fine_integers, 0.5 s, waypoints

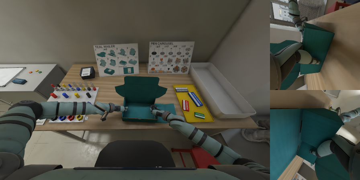R 413 -142 51, 89 2 -45, -2 100 0, 0, tips 14 34 104, 19 46 105, 5 44 106. L 409 89 30, 52 -17 -84, 11 99 -13, 7, tips 10 -34 106, 18 -53 104, 3 -53 104. Base. Head 0 49. Camera 86 2 665, 62 0 -78, 0 -100 0
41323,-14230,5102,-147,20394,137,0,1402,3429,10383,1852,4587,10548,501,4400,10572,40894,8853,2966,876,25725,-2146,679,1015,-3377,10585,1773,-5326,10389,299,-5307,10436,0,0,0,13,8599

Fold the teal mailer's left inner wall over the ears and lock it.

41493,-14262,5006,-138,20411,129,1424,1392,2395,10391,1851,5507,10557,612,5527,10595,40877,8840,3494,1003,25532,-2189,2528,1044,-2077,10418,1775,-6401,10489,298,-6276,10435,3,3,1,8,8600
